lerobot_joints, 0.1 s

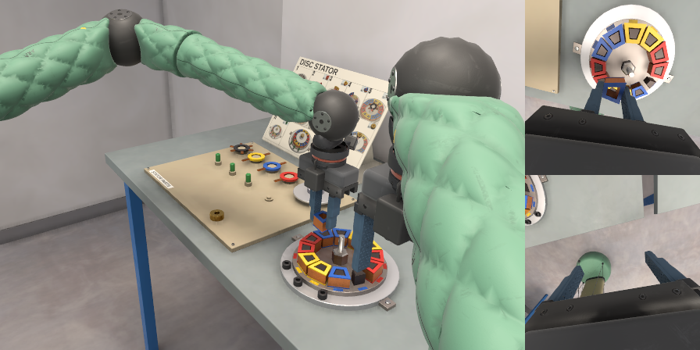R joints 108 76 -85 121 -75 106 -132, 586 -431 1123, 0 0 -100, 0 -100 0, 110. L joints 105 17 -105 90 104 -80 75, 791 -91 968, -1 1 -100, 9 -100 -1, 31. Torso joints 584. Camera 245 -657 1437, 52 73 -44, 82 -57 2
{"right_j1.pos": 107.6, "right_j2.pos": 75.6, "right_j3.pos": -84.9, "right_j4.pos": 121.4, "right_j5.pos": -74.7, "right_j6.pos": 106.3, "right_j7.pos": -131.8, "right_grip.pos": 100, "left_j1.pos": 105.1, "left_j2.pos": 16.8, "left_j3.pos": -104.8, "left_j4.pos": 90.3, "left_j5.pos": 104.5, "left_j6.pos": -80.0, "left_j7.pos": 75.4, "left_grip.pos": 28, "t1.pos": 583.8}

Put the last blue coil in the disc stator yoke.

{"right_j1.pos": 107.6, "right_j2.pos": 75.5, "right_j3.pos": -84.8, "right_j4.pos": 121.4, "right_j5.pos": -74.6, "right_j6.pos": 106.4, "right_j7.pos": -131.7, "right_grip.pos": 100, "left_j1.pos": 103.7, "left_j2.pos": 10.8, "left_j3.pos": -103.1, "left_j4.pos": 85.1, "left_j5.pos": 103.9, "left_j6.pos": -80.7, "left_j7.pos": 63.7, "left_grip.pos": 19, "t1.pos": 583.1}
